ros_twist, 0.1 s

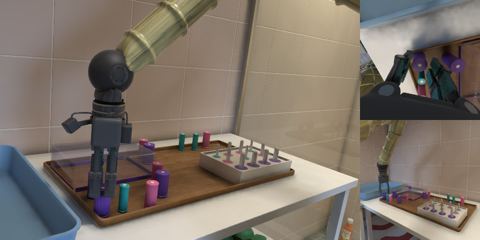R 645 226 78, 1 0 -100, 79 -61 1, 46. Camera 96 612 372, 66 -72 -21, -72 -69 11

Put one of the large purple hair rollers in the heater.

twist: {linear: {x: 0.002, y: 0.001, z: -0.027}, angular: {x: 0.00, y: 0.00, z: 0.00}}
gripper: {position: 0.046}
